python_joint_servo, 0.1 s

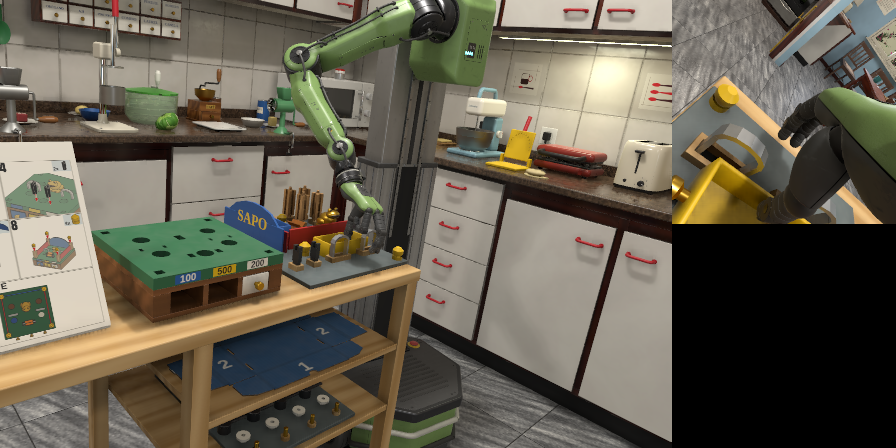R joints -43 54 97 -11 39, 290 -445 848, 13 -19 -97, 98 17 10, 69, tips 15 4 124, 24 88 125, 6 88 125, -10 41 66. Torso joints 846. Base. Camera 1187 -1184 1225, -77 57 -28, 56 82 12
arm.servo_j([-0.758, 0.942, 1.699, -0.196, 0.688])
arm.gripper.move(0.069)
arm.move_thumb(0.015, 0.004, 0.124)
arm.move_index(0.024, 0.088, 0.125)
arm.move_middle(0.006, 0.088, 0.125)
arm.move_ring(-0.010, 0.041, 0.066)
torso.move(0.846)
base.move(0.000, 0.000, 0.000)

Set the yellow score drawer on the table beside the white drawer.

arm.servo_j([-0.771, 0.964, 1.712, -0.204, 0.706])
arm.gripper.move(0.068)
arm.move_thumb(0.015, 0.006, 0.124)
